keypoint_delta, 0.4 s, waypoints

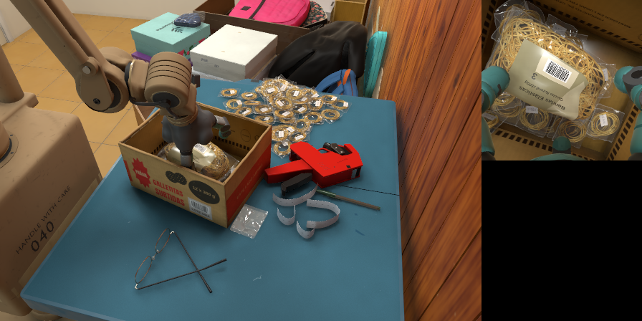R -106 523 617, 8 93 37, 80 16 -58, 105, tips 0 -63 120, 55 31 119, -54 31 120. Camera 630, -1 68 73, 100 2 0

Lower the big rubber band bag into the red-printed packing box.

R499418496504501497496500502t500500500i500500500m499500500
